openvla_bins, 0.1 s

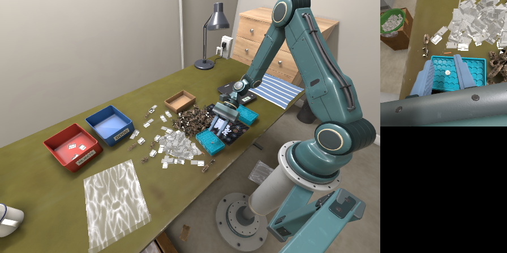R 112 21 687, -51 86 5, -77 -48 42, 34. Camera 1364, 0 -66 -75

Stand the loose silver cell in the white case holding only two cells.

128 133 132 124 131 136 78
